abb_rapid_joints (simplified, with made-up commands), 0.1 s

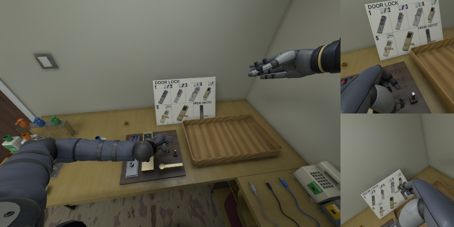R joints 72 43 -34 106 -109 79 -88, 583 -125 1298, 13 84 -53, 95 -26 -19, 96, tips 15 -12 123, 21 106 124, 4 106 125, -13 107 122, -28 104 102. L joints 51 51 -85 119 10 -64 120, 502 134 887, 21 -43 -88, -91 -42 -1, 9, tips 15 -30 124, 15 -64 125, 7 -44 75, -10 -40 66, -22 -39 60. Torso joints 753. Camera 131 22 1471, 72 19 -67, 26 -97 0
T_ROB_R: MoveAbsJ [71.8,42.7,-34.3,106.3,-108.6,78.5,-88.2], v10, fine, tool0;
T_ROB_R: g_MoveTo 96.0;
T_ROB_R: Set_thumb [14.9,-12.0,123.1];
T_ROB_R: Set_index [21.1,105.6,124.2];
T_ROB_R: Set_middle [3.9,106.3,125.3];
T_ROB_R: Set_ring [-12.6,106.7,121.6];
T_ROB_R: Set_little [-28.1,104.3,102.2];
T_ROB_L: MoveAbsJ [50.6,50.7,-84.7,119.5,10.4,-64.2,119.7], v10, fine, tool0;
T_ROB_L: g_MoveTo 9.3;
T_ROB_L: Set_thumb [15.4,-29.5,124.1];
T_ROB_L: Set_index [15.4,-64.0,125.1];
T_ROB_L: Set_middle [6.6,-43.7,74.5];
T_ROB_L: Set_ring [-9.6,-40.0,66.1];
T_ROB_L: Set_little [-21.5,-39.1,59.6];
Set_torso [752.8];

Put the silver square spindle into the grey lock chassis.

T_ROB_R: MoveAbsJ [71.9,42.6,-34.4,106.4,-108.7,78.6,-88.1], v10, fine, tool0;
T_ROB_L: MoveAbsJ [49.0,48.5,-83.9,119.9,7.8,-68.2,123.7], v100, fine, tool0;
T_ROB_L: g_MoveTo 9.4;
T_ROB_L: Set_thumb [15.4,-29.9,124.2];
T_ROB_L: Set_index [15.3,-64.2,125.1];
T_ROB_L: Set_middle [6.4,-43.7,74.0];
T_ROB_L: Set_ring [-9.6,-40.0,66.2];
T_ROB_L: Set_little [-21.4,-39.1,59.2];
